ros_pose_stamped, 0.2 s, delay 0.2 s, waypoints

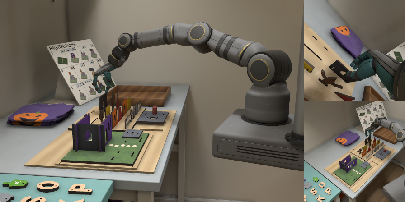R 703 -74 106, -1 0 -100, 96 29 -1, 16, tips 13 25 105, 17 54 105, 4 54 106. Base. Camera -111 1166 415, 42 -88 -23, -90 -43 -1
pose: {position: {x: 0.7030, y: -0.0744, z: 0.1056}, orientation: {x: -0.595, y: -0.803, z: 0.002, w: 0.002}}
gripper: {position: 0.0161}
thumb: {thumb_x: 0.0128, thumb_y: 0.0251, thumb_z: 0.1047}
index: {index_x: 0.0174, index_y: 0.0538, index_z: 0.1052}
middle: {middle_x: 0.0040, middle_y: 0.0537, middle_z: 0.1055}
base: {forward: 0.0000, left: 0.0000, turn_left: 0.000}

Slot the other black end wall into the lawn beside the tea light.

pose: {position: {x: 0.7044, y: -0.0741, z: 0.1042}, orientation: {x: -0.595, y: -0.804, z: 0.002, w: 0.000}}
gripper: {position: 0.0166}
thumb: {thumb_x: 0.0128, thumb_y: 0.0249, thumb_z: 0.1047}
index: {index_x: 0.0183, index_y: 0.0542, index_z: 0.1054}
middle: {middle_x: 0.0040, middle_y: 0.0540, middle_z: 0.1054}
base: {forward: -0.0003, left: 0.0001, turn_left: 0.000}
